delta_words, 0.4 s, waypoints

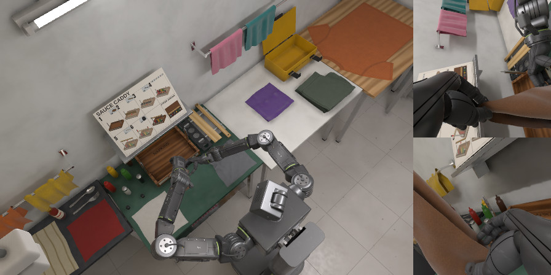R -279 1597 659, -55 31 -78, -82 -2 58, 36, tips 12 15 104, 18 64 105, 3 64 105, -10 65 102, -23 66 92. L -305 1408 624, -55 78 30, -35 11 -93, 0, tips 14 -38 104, 19 -44 106, 4 -38 105, -10 -38 103, -24 -40 92. Base. Camera 1821, -9 87 48, 99 10 0

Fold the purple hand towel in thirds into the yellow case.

R away 1 open 1t500500500i500500500m500500500r500500500l500500500 L right 0 open 1t501482492i498511496m500505498 B500500500
